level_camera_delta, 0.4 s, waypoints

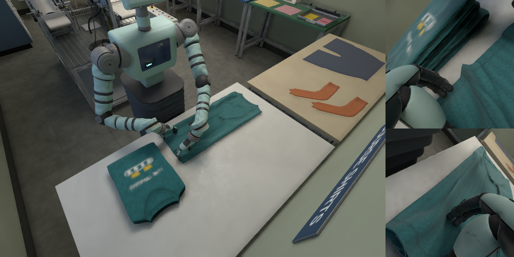R -138 912 675, 1 100 0, 78 -1 63, 61, tips 13 2 104, 18 76 105, 3 76 105. L -45 912 552, -2 100 -1, 78 2 63, 62, tips 13 -2 104, 18 -76 106, 3 -76 105. Base. Camera 928, 0 78 62, 100 0 0

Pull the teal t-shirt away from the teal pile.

R500502500500502501492t500507500i500496500m500498500 L500503500500500500493t500493500i500502500m500502500 B500499500
